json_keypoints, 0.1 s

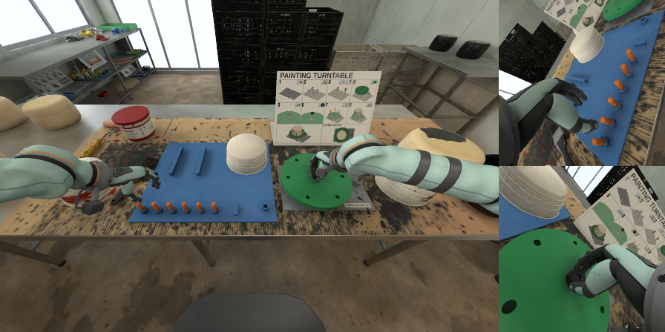R 501 -224 936, 1 1 -100, 100 7 1, 23, tips 11 21 104, 22 55 105, 6 59 105. L 402 283 974, 0 0 -100, -88 48 0, 40, tips 13 -13 105, 20 -66 105, 5 -66 105. Base. Head 0 40. Camera 146 1 1362, 67 0 -74, 0 -100 0
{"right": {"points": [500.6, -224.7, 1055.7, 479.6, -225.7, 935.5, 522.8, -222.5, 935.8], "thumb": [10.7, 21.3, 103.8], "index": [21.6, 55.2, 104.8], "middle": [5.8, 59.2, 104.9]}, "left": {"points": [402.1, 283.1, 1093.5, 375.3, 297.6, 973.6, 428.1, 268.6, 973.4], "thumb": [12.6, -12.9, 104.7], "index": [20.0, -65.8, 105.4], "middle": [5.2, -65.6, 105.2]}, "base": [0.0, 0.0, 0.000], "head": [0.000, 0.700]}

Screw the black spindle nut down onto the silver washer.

{"right": {"points": [500.6, -225.2, 1055.4, 486.9, -225.7, 935.3, 515.4, -223.6, 935.5], "thumb": [22.2, 48.3, 92.8], "index": [18.5, 42.0, 100.3], "middle": [4.6, 44.3, 99.0]}, "left": {"points": [402.0, 283.0, 1093.6, 375.2, 297.5, 973.7, 428.1, 268.4, 973.6], "thumb": [11.9, -13.1, 104.7], "index": [20.0, -65.6, 104.6], "middle": [5.2, -65.4, 105.2]}, "head": [-0.002, 0.700]}
